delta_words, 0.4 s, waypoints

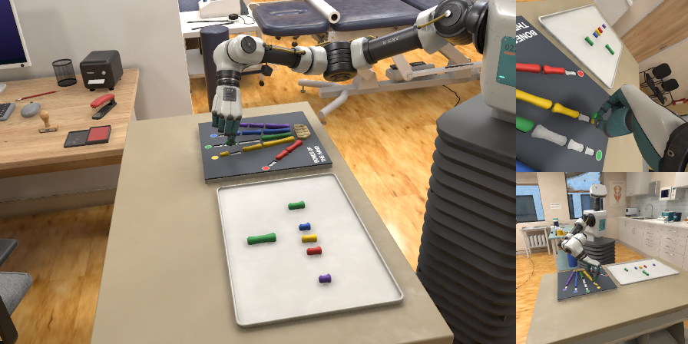R -107 595 1149, -18 98 -2, 10 0 -99, 0, tips 16 38 124, 16 57 125, 7 45 62, -10 42 56, -22 42 51. Base. Camera 1458, -3 52 85, 100 6 0

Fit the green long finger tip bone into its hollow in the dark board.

R left 42 down 16 away 49 ccw 1 open 1t501511496i502490497m500500500r500500500l501500500 B500500500
